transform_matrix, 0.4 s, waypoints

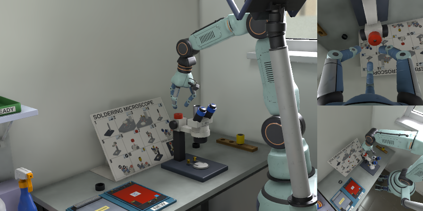R 406 -156 272, 24 -14 -96, 88 44 15, 48, tips 0 -33 147, 27 16 147, -27 16 146. Base. Camera -146 1405 673, 37 -90 -24, -93 -37 -4
matrix: -0.403 0.883 0.241 0.406 0.885 0.443 -0.145 -0.156 -0.234 0.155 -0.960 0.272; gripper: 0.048; thumb: 0.000 -0.033 0.147; index: 0.027 0.016 0.147; middle: -0.027 0.016 0.146
base: 0.000 0.000 0.000

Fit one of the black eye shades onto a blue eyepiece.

matrix: -0.341 0.932 0.126 0.429 0.932 0.353 -0.086 -0.240 -0.124 0.088 -0.988 0.229; index: 0.028 0.016 0.146; middle: -0.028 0.016 0.146
